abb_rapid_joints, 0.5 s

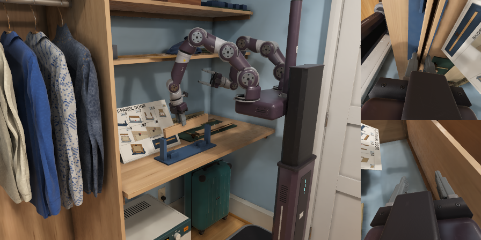R joints -8 39 27 106 -51 -102 -86, 491 48 1289, 46 84 29, -17 -23 96, 65. L joints 36 39 14 106 25 34 32, 367 345 1069, 0 -29 -96, 100 0 0, 19. Torso joints 908. Base. Camera -711 1386 1514, 70 -66 -28, -69 -72 -1
T_ROB_R: MoveAbsJ [-8.4,38.8,27.1,106.1,-51.5,-101.9,-85.6], vmax, fine, tool0;
T_ROB_R: g_MoveTo 65.5;
T_ROB_L: MoveAbsJ [35.7,38.6,14.3,106.1,24.8,33.5,32.1], vmax, fine, tool0;
T_ROB_L: g_MoveTo 18.7;
Set_torso [908.4];
Set_base [0.0,0.0,0.0];

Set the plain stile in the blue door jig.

T_ROB_L: MoveAbsJ [36.2,40.8,15.0,104.5,25.2,32.0,31.0], vmax, fine, tool0;
T_ROB_L: g_MoveTo 0.4;
Set_base [0.1,-0.1,0.0];
